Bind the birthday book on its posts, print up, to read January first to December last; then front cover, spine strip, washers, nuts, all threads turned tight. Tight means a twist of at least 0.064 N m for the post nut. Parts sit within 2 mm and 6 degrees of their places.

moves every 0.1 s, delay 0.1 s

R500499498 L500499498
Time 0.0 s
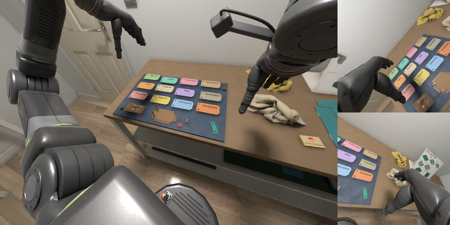C551 R549556306500600500561500579096t515488623i521606624m504606625r487607622l472604602e599516241 L462541363500600500439500421096t515512623i521394624m504394625r487393622l472396602e396544317 E538543

B500503504
B498509513
B496519526
B494529539
L496499500 B493538551
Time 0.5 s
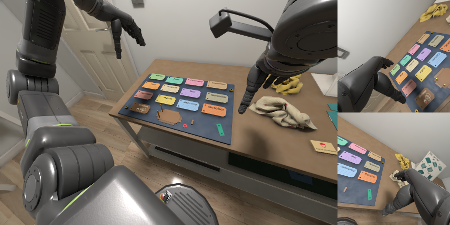C551 R548556306500600500561500579096t515488623i521606624m504606625r487607622l472604602e599516239 L461540363500600500439500421096t515512623i521394624m504394625r487393622l472396602e397544318 E538543

R497499501 B491545561
B489551569
B487555575
B486557580
B486557580
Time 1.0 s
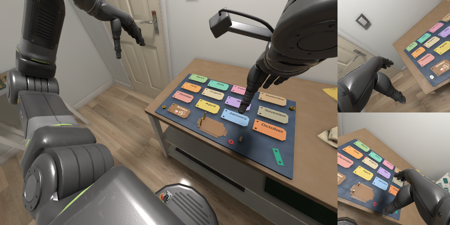C551 R549556306500600499561500579096t515488623i521606624m504606625r487607622l472604602e598515240 L462541363500600500439500421096t515512623i521394624m504394625r487393622l472396602e395544316 E538543

B486557578
B487555575
B489550569
R501499498 B491544562
B492538553
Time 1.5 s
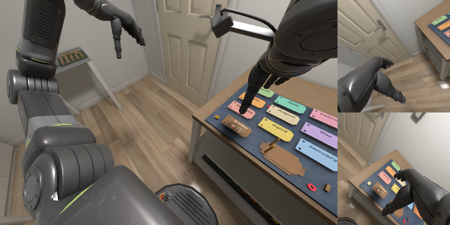C551 R549556306500600499561500579096t515488623i521606624m504606625r487607622l472604602e602515236 L462541363501600500439500421096t515512623i521394624m504394625r487393622l472396602e401544317 E538543

B494530541
B496521528
B498511515
hold
hold
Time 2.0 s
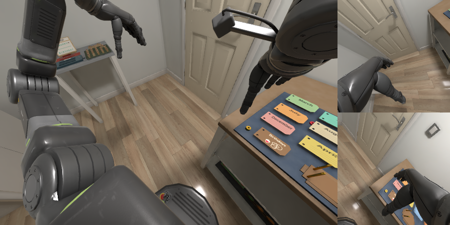C551 R550556306501600499561500579096t515488623i521606624m504606625r487607622l472604602e601516239 L463541363501600500439500421096t515512623i521394624m504394625r487393622l472396602e397543317 E538543

hold
hold
hold
hold
hold
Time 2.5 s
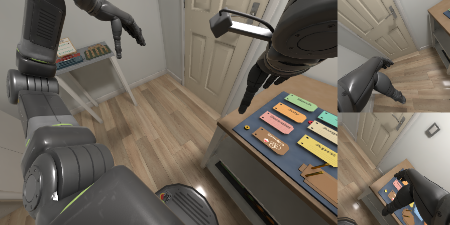C551 R549556306500600500561500579096t515488623i521606624m504606625r487607622l472604602e599516241 L462541363500600500439500421096t515512623i521394624m504394625r487393622l472396602e396544317 E538543

hold
E498500
E483497
R499499499 L499499499 E457492
E423487
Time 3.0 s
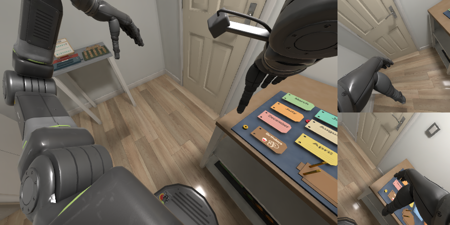C551 R547556308500600500558500581096t515488623i521606624m504606625r487607622l472604602e598516243 L458541362500600500442500419096t515512623i521394624m504394625r487393622l472396602e393544314 E536543

E392481
E366477
E349474
E343473
E346473
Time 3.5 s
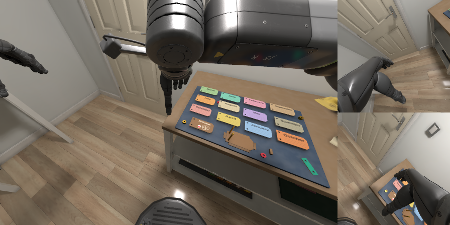C547 R494557318500600500502500600096t515488623i521606624m504606625r487607622l472604602e573517295 L391542313500600500498500400096t515512623i521394624m504394625r487393622l472396602e365545236 E501537

E362476
E387481
E421486
hold
hold
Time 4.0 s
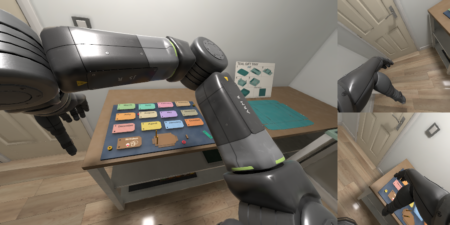C539 R443560296500600500443500582096t515488623i521606624m504606625r487607622l472604602e521520324 L362545231500600500557500418096t515512623i521394624m504394625r487393622l472396602e386548153 E465531

hold
hold
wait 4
Ri501500500r500495501
Rm501500500r500472499l501485506
Ri502500500m502500500r501440477l505454502
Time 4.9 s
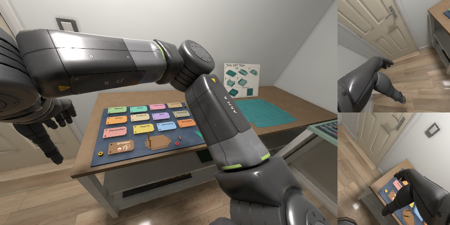C538 R440560294500600500439500580096t515488623i521606624m504606625r487606622l472604602e517520325 L362545225500600500561500420096t515512623i521394624m504394625r487393622l472396602e390548149 E462530

Rr502441452l507437478
Rr505466447l506452454
Rr503492467l504480457
Rr500499491
Rr500500498l501500496
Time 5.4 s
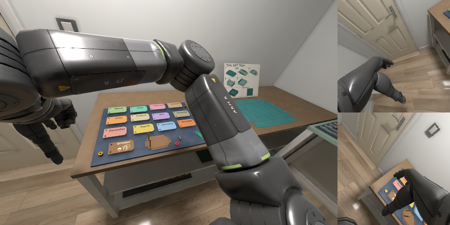C538 R440560294500600500439500580096t515488623i523606624m506606625r490540569l478537567e517520325 L362545225500600500561500420096t515512623i521394624m504394625r487393622l472396602e390548149 E462530

Rr499500498l501501497
R501500499499500500500
R501501497497501501500l500500499
R501504493494503501500l500500499e498502500
R500506490490504502500e499503501
R499507487487505502500l500501500e499503501
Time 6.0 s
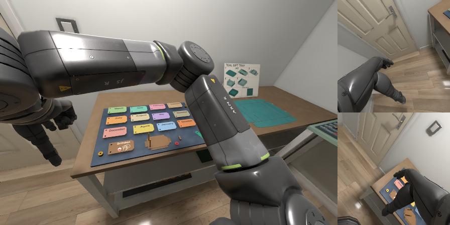C538 R440562292500600495441504581096t515488623i523606624m506606625r490540566l479539560e516521325 L362545225500600500561500420096t515512623i521394624m504394625r487393622l472396602e390548149 E462530

R499508484484507502500e499503501
R499509480480509501500e498506502
R499510477477511501500e499507503
R498509474474514501500e499509504
R498507471471516500500e498507502
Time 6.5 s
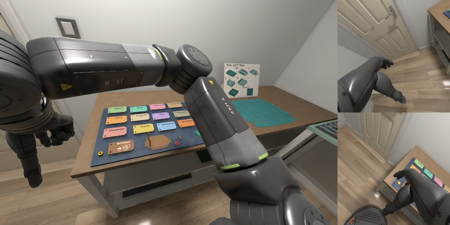C538 R439565283495595469451525583096t515488623i523606624m506606625r490540566l478539560e516523326 L363545225500600500561500420096t515512623i521394624m504394625r487393622l472396602e390548149 E462530

R498505468468519499500e499508503
R497502467466521497500e499511505
R497498467464524494500e498511504
R496494467461527491500e497514504
R494490469458530488500e499512504
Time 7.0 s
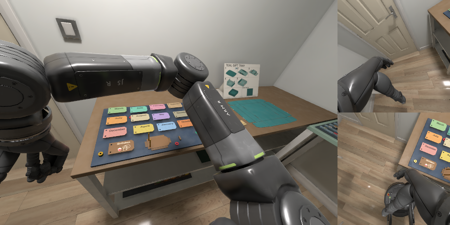C538 R436567267480568429478568570096t515488623i523606624m506606625r490540566l478539560e516527328 L362545225500600500561500420096t515512623i521394624m504394625r487393622l472396602e390548149 E462530

R492485471457532484500e501512505
R491482475455533480500e499513504
R489478479453535476500e498516504
R486476485452535472500e501518506
R483474491450535467500e500518505
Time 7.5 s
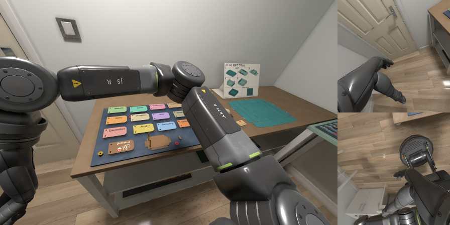C538 R429557252444515419530595496096t515488623i523606624m506606625r490540566l478539560e516535330 L363545225500600500561500420096t515512623i521394624m504394625r487393622l472396602e390548149 E462530

R481475497448534463500e499518504
R478475504446533459500e499520504
R476476512444532457500e501518504
R473478521441531454500e501519504
R469481531438531453500
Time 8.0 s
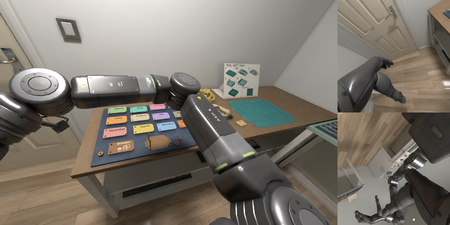C538 R419546253413505451548533419096t515488623i523606624m506606625r490540566l478539560e516541332 L362545225500600500561500420096t515512623i521394624m504394625r487393622l472396602e390548149 E462530

R465485542435532453500
R463490553435533456500
R465497560440533463500
R469504565449534470500
R476510568458535476500
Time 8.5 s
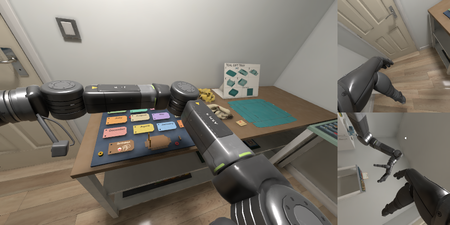C538 R402542275411539478485427433096t515488623i523606624m506606625r490540566l478539560e518549334 L363545225500600500561500420096t515512623i521394624m504394625r487393622l472396602e390548149 E462530

R484513568467535480500
R493517566474534482500
R500520564479533483500
R508522561482532483500
R514524558484532483500e503502501
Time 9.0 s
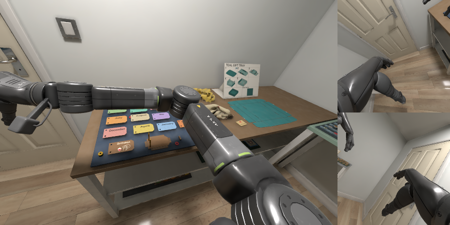C538 R395550307421562497438421502096t515488623i523606624m506606625r490540566l478539560e521552335 L363545225500600500561500420096t515512623i521394624m504394625r487393622l472396602e390548148 E462530

R520525554485531483500e503503501
R525527547486529483500e503503501
R530527541487527484500e503501501
R533526535488525484500e503501501
R535525530488523484500e503501501
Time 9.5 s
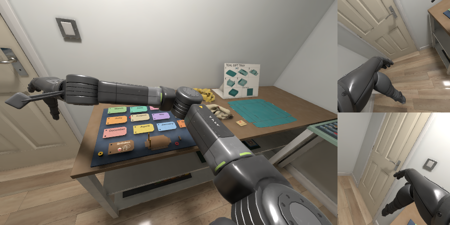C538 R405564333444582512433447553096t515488623i523606624m506606625r490540566l478539560e523554336 L362545225500600500561500420096t515512623i521394624m504394625r487393622l472396602e390548148 E462530

R536523525489522484500e502500501
R537521520490521484500e502500501
R536518515491519485500e501500500
R535515512492517486500e502500500
R533512509493515487500e502500500
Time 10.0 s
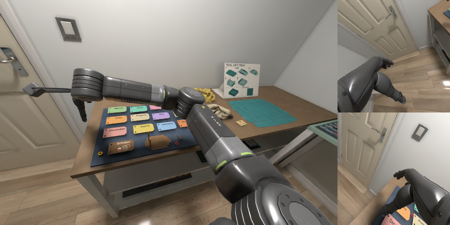C538 R424577345474596510450478584096t515488623i523606624m506606625r490540566l478539560e525554336 L362545225500600500561500420096t515512623i521394624m504394625r487393622l472396602e390548148 E462530

R531511507494513488500e501501501
R528509505495511490500
R525507504496510491500
R521504502496508492500
R518503501497507493500
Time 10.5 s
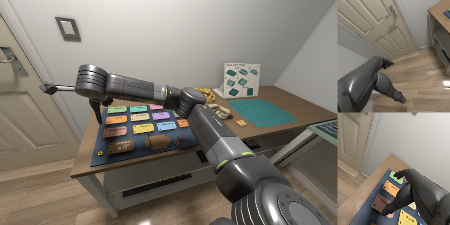C538 R437582347491599505464492593096t515488623i523606624m506606625r490540566l478539560e527554337 L363545225500600500561500420096t515512623i521394624m504394625r487393622l472396602e390548148 E462530

R514503500497505495500
R510502500498504496500
R506500500
R503499500
hold
